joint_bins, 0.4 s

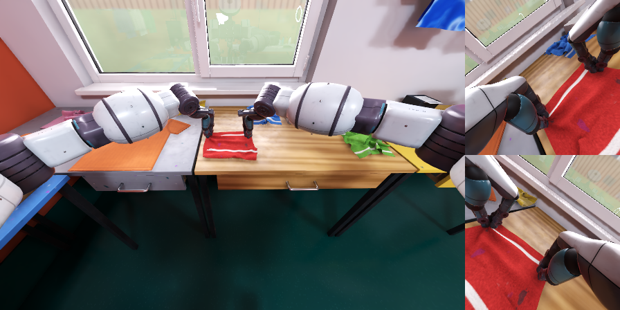R joints 123 36 -93 91 57 -58 53, 907 -75 783, 3 2 -100, 98 21 3, 0, tips 20 53 153, 29 64 155, 6 60 154. L joints 113 39 -78 89 56 -62 39, 916 120 783, 3 0 -100, -96 27 -3, 0, tips 21 -47 154, 29 -63 155, 6 -60 154. Torso joints 265. Base. Head 0 42. Camera 266 0 1220, 74 0 -67, 0 -100 0

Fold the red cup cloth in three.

133 130 133 133 133 120 126 0 128 128 128 128 128 128 128 128 128 133 130 132 133 132 120 127 0 128 128 128 128 128 128 128 128 128 128 128 128 128 128 128
